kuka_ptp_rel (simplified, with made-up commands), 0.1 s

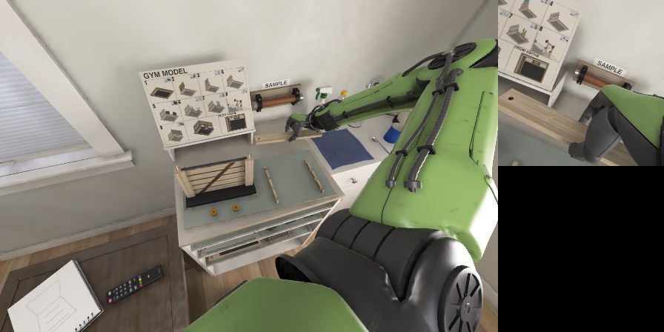R joints -47 109 93 -8 133, 508 -499 199, 19 17 -97, 92 -37 11, 20, tips 15 22 124, 15 70 125, 6 45 63, -10 42 56. Torso joints 829. Base. Head -33 52. Camera 114 -42 727, 52 -34 -79, -55 -84 0

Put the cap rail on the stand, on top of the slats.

PTP_REL {A1 3.29, A2 -5.41, A3 4.36, A4 -5.77, A5 -4.87}
GRIP(5.1)
